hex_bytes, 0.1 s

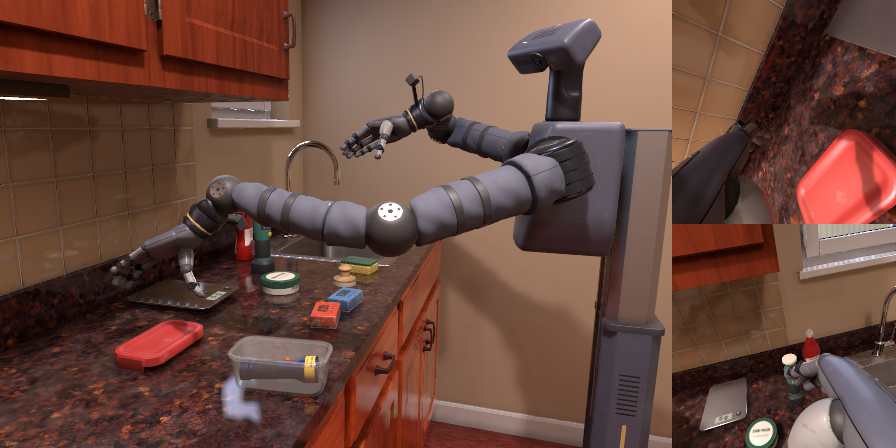R 62 63 1285, -59 68 -43, -66 -11 74, 96, tips 15 -12 123, 21 106 124, 4 106 125, -13 107 122, -28 104 102. L -323 308 909, -14 90 -42, 95 0 -31, 96, tips 16 36 107, 21 -129 108, 4 -129 108, -13 -128 106, -32 -122 87. Camera 1329, 0 19 98, 100 0 0

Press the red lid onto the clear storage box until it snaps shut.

80080080080080080000087383A80D80682D7ED8008138008008008008008008008008008008008008000008008008008008008008008008008008008007FF7F47F5
